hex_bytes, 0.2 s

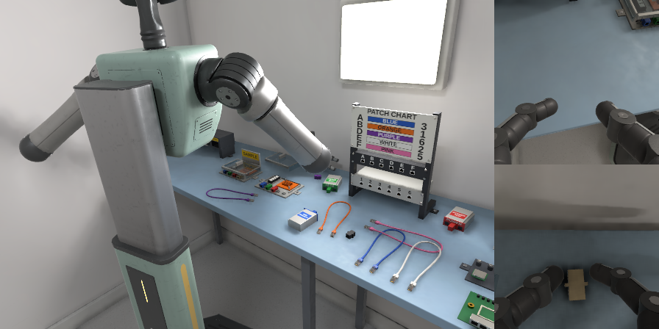R 260 632 1378, 52 76 39, 71 -14 -69, 23, tips 0 -21 145, 23 98 133, 0 19 147, -23 102 129. L -484 493 1415, 61 71 35, 49 0 -87, 34, tips 0 27 145, 23 -96 135, 0 -25 147, -23 -100 131. Base. Camera 660, -4 40 91, 100 9 0

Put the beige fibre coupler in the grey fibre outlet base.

7BA7F1851800800800D15800800800800800800800800800800800800800800800800800800BA7800800800800800800800800800800800800800800800
